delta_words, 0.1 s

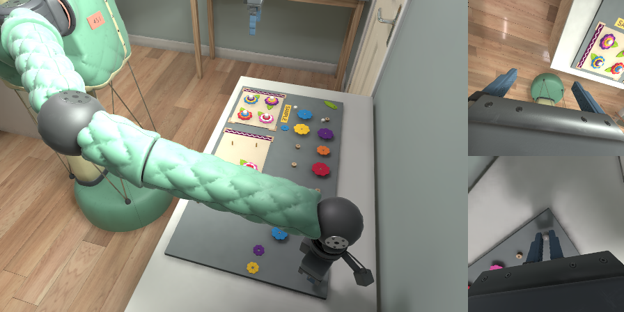R 182 694 305, 0 100 -1, -62 0 -78, 13. L 81 531 1192, 0 100 0, -21 0 -98, 110. Camera 739, 0 72 69, 100 0 0

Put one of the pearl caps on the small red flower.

R left 7 up 13 away 16 close 13 L right 0 tipaway 0
